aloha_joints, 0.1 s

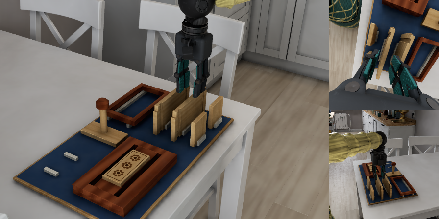R joints 141 59 44 118 -69 -79 -39, 621 -332 885, 0 1 -100, 100 -6 0, 36. Torso joints 435. Camera 201 622 1448, 39 -76 -52, -88 -47 2
[2.465, 1.032, 0.761, 2.064, -1.200, -1.382, -0.688, 0.32, 0.435]

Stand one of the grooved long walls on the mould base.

[2.479, 1.058, 0.740, 2.060, -1.216, -1.399, -0.714, 0.32, 0.435]
